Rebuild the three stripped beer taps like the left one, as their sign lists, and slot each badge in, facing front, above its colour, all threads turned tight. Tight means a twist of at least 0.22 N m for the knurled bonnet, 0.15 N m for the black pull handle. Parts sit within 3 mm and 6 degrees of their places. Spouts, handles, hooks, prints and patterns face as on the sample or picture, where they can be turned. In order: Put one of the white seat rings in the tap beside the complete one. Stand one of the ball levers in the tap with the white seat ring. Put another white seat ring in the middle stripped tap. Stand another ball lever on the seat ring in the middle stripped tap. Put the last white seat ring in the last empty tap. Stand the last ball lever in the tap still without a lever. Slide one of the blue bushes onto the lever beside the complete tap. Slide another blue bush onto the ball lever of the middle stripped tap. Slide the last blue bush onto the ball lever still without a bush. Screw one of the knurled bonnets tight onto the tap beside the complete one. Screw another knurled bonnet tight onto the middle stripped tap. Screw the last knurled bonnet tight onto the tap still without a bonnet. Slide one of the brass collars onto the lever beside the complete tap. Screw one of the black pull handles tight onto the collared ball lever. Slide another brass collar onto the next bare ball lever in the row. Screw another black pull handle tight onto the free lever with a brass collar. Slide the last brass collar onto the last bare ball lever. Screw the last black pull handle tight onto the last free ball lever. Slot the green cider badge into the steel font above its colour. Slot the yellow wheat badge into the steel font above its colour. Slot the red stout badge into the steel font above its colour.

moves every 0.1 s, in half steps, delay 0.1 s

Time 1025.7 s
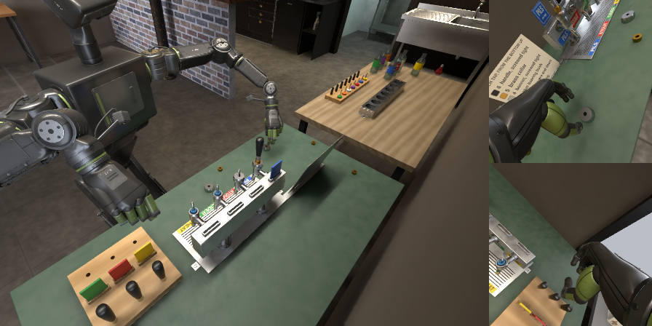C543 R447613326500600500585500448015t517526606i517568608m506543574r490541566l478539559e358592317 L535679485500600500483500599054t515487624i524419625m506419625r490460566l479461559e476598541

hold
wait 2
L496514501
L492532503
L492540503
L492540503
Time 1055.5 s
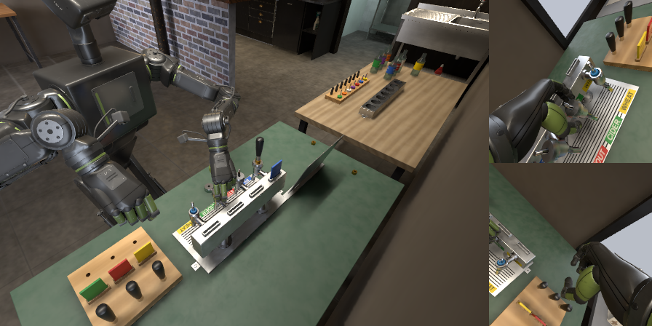C543 R446613326500600500585500448015t517526606i517568608m506543574r490541566l478539559e357592317 L484656381500600500465500594048t515485624i524422626m506422625r490460565l479461559e487627476

L498498504502388499500t500495500i500506500m500505500e473504420
L496500501503388500500t500496500i500507500m500505500e479472412
L496498501503390500500t500501500i500507500m500505500e487438411
L498496504502424499500i499501499m500505500e492448441
L498496504502470499500i499500499m500505500
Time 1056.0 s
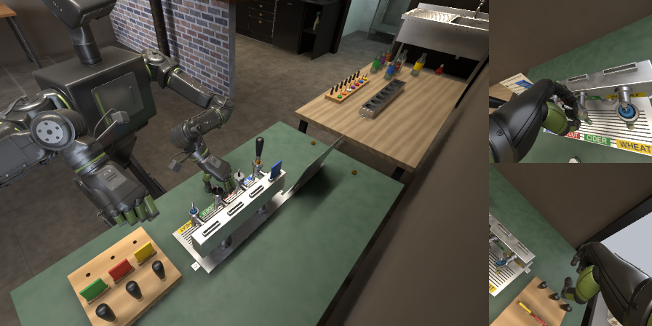C543 R446613326500600500585500448015t517526606i517568608m506543574r490541566l478539559e358592317 L484656380500600499402500518036t514481625i525430626m506429625r490460566l479461560e481623457

Lt501495499i499505499m500501499
Lt501489498i499509499m500504498r500499498l500500498
L498498504500502500500t501486497i499511498m500505497r500500497l501500497
L501498502500538500500t501486498m500506498r500500497e523476530
L501498502500582500500t501486497r500500497l501499497e543466568
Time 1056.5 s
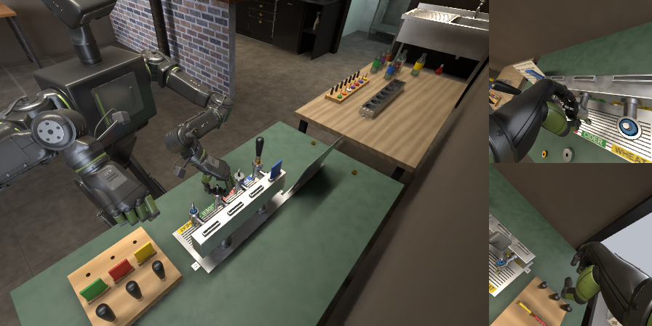C543 R446613326500600500585500448015t517526606i517568608m506543574r490541566l478539559e358592317 L484656380500600500400500505034t515480624i524430626m506432625r490460564l479461558e481620454

L500496503498604501500t501483497i499511497m500506498r500500497
L500496503498610501500t501482496i498512497m500506498r500500497l500500498
L500496503499608498500r500500497l500500498
L500496503499606498500l500500498
L498496504498600501500r500499497l500499498
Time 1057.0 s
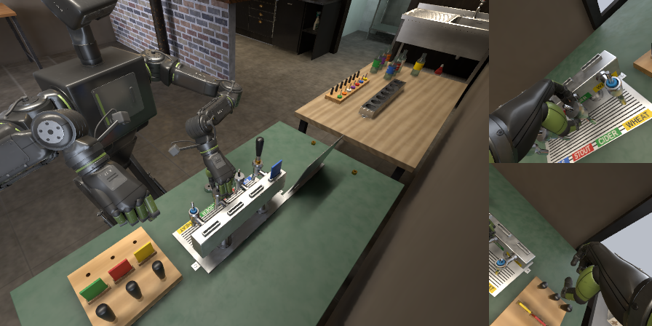C543 R447613326500600500585500448015t517526606i517568608m506543574r490541566l478539559e358592317 L484656380500600501442499581033t515480624i524430626m506432625r490460560l479460554e490615474

L499496506498590501500
L499496506497586500500
L499496506498586501500t500484497i499514497m500508498r500499499l500499499
L499496506498588501500
L499496506498590501500t500492498i499508498m500505498
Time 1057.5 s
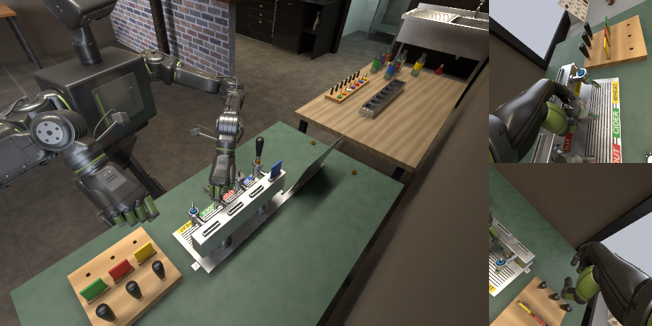C543 R446613326500600500585500447015t517526606i517568608m506543574r490541566l478539559e358592317 L484656380500600500524500597033t515478624i524429626m506431625r490459557l478459552e491615478

L498498507500598500500t501500500i499501500m500501500r500501500l500501501
L498496507500572500500t501503500i499498500m500499500
L501496507500492500500t501505500i499497500m500497500
L501498507500428500500t500507500i500492499m500493499r500500502l501500501e517500560
L501498507500408500500t500504500i500492499m500492499r500501502l500500502
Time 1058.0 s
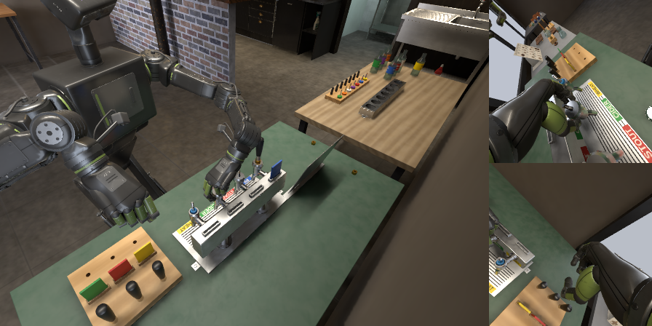C543 R446613326500600500585500448015t517526606i517568608m506543574r490541566l478539559e358592317 L484656380501600500570499571039t515481624i524426626m506428626r490459557l478460552e488615468

L500496503500410500500i500496499r500500505l501502503
L497498500501414502500i500500499m500498500r500500504l501501505e503510526
L497500500500414503500i500502500m500501500r500500503e491542507
L498500501500408500500r500500502e480562490
L502498503500400500500r500500502l500500502
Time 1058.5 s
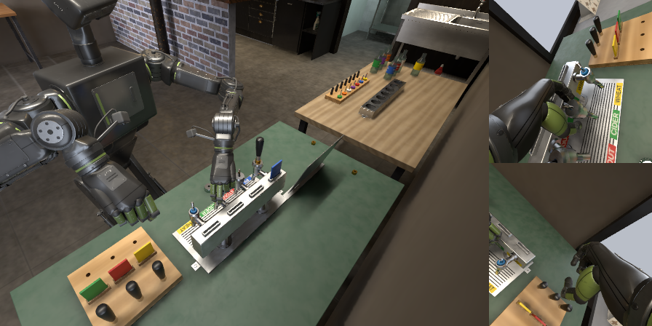C543 R446613326500600500585500448015t517526606i517568608m506543574r490541566l478539559e358592317 L484656381500600501495499600050t515485624i524421625m506421625r491460562l479461558e490618479

L501498504500394500500t500495500i500505500m500505500r500500503
L500498503500392500500
L497500502503390500500i500505500m500504500
L497502502504388502500t500496500i500505500m500504500e471488408
L497500502503404500500t500501500i500505500m501504500e484454421
